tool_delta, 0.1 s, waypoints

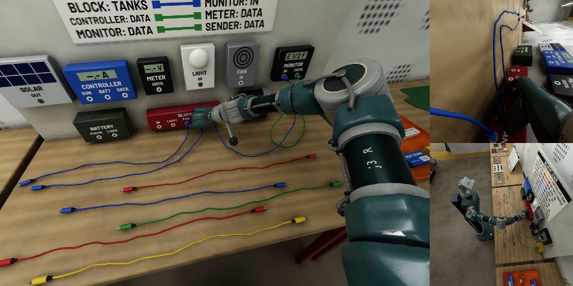R -62 491 602, -17 68 71, -97 0 -23, 3, tips 18 34 106, 20 58 108, 7 45 63, -10 43 56, -22 42 51. Base. Head -12 45. Camera 522, 0 71 71, 100 0 0

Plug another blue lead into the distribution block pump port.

R492499509500500500498t502518489i503482488m500501499r500501499l501500500 B500500500 E500499
